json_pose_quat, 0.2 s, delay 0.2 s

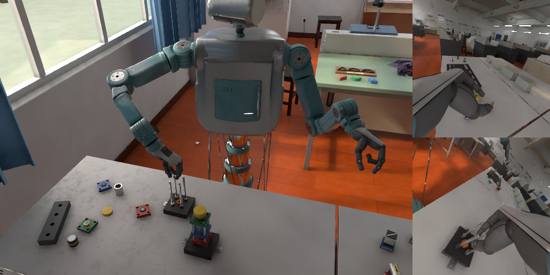R 451 -220 949, 0 -1 -100, 26 97 -1, 6, tips 15 32 125, 15 61 125, 6 43 74. L 513 447 1098, 76 -21 -62, -26 -97 0, 11, tips 15 -28 124, 15 -66 125, 6 -44 74. Base. Camera 1396 92 1770, -82 -15 -55, -16 99 -4
{"right": {"position": [0.451, -0.220, 0.949], "rotation": [0.002, 0.131, 0.991, -0.006], "gripper": 0.006, "thumb": [0.015, 0.032, 0.125], "index": [0.015, 0.061, 0.125], "middle": [0.006, 0.043, 0.074]}, "left": {"position": [0.513, 0.447, 1.098], "rotation": [0.057, 0.891, -0.119, 0.434], "gripper": 0.011, "thumb": [0.015, -0.028, 0.124], "index": [0.015, -0.066, 0.125], "middle": [0.006, -0.044, 0.074]}, "base": [0.000, 0.000, 0.000]}

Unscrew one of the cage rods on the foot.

{"right": {"position": [0.450, -0.218, 0.950], "rotation": [-0.002, 0.430, 0.903, -0.002], "gripper": 0.005}, "left": {"gripper": 0.012, "middle": [0.007, -0.044, 0.074]}}
